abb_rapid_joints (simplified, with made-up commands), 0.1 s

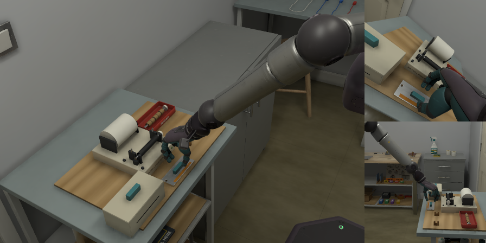R joints -71 79 -38 81 37 6 29, 524 377 899, 0 0 -100, 100 5 0, 33, tips 15 23 124, 24 71 125, 6 71 126, -10 41 66, -21 39 59. Torso joints 882. Camera -15 1057 1732, 47 -63 -62, -82 -57 -5
MoveAbsJ [-70.6,78.9,-37.8,81.1,37.3,6.0,28.9], v10, fine, tool0;
g_MoveTo 32.7;
Set_thumb [14.8,23.0,124.4];
Set_index [23.6,70.5,125.5];
Set_middle [6.4,70.9,125.7];
Set_ring [-9.9,40.7,66.5];
Set_little [-21.1,39.3,59.3];
Set_torso [881.8];

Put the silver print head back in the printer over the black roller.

MoveAbsJ [-70.5,79.3,-37.7,80.7,37.3,6.0,29.0], v20, fine, tool0;
g_MoveTo 30.8;
Set_thumb [14.8,25.5,124.4];
Set_index [23.5,68.0,125.5];
Set_middle [6.4,67.9,125.7];
Set_little [-20.8,39.3,59.4];
